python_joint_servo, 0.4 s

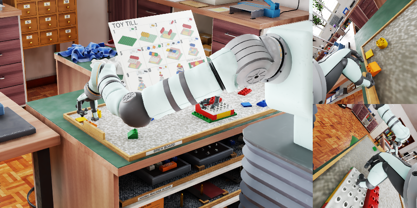R joints 46 24 -40 97 94 -85 -10, 429 23 48, -1 10 -99, -2 99 10, 12, tips 15 21 92, 15 56 92, 6 37 63. L joints 41 53 -28 79 60 -73 56, 607 390 37, -1 0 -100, -98 -22 1, 24, tips 13 -14 91, 13 -65 92, 5 -36 62. Torso joints 256. Camera -785 1135 723, 75 -55 -37, -59 -81 1
right.servo_j([0.794, 0.417, -0.700, 1.697, 1.640, -1.488, -0.179])
right.gripper.move(0.012)
right.move_thumb(0.015, 0.021, 0.092)
right.move_index(0.015, 0.056, 0.092)
right.move_middle(0.006, 0.037, 0.063)
left.servo_j([0.712, 0.922, -0.487, 1.377, 1.047, -1.276, 0.985])
left.gripper.move(0.024)
left.move_thumb(0.013, -0.014, 0.091)
left.move_index(0.013, -0.065, 0.092)
left.move_middle(0.005, -0.036, 0.062)
torso.move(0.256)

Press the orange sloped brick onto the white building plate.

right.servo_j([0.793, 0.418, -0.698, 1.699, 1.644, -1.486, -0.181])
right.move_thumb(0.014, 0.021, 0.091)
right.move_index(0.015, 0.057, 0.092)
left.servo_j([0.710, 0.922, -0.487, 1.377, 1.045, -1.273, 0.985])
left.gripper.move(0.022)
left.move_thumb(0.013, -0.016, 0.091)
left.move_index(0.013, -0.062, 0.092)
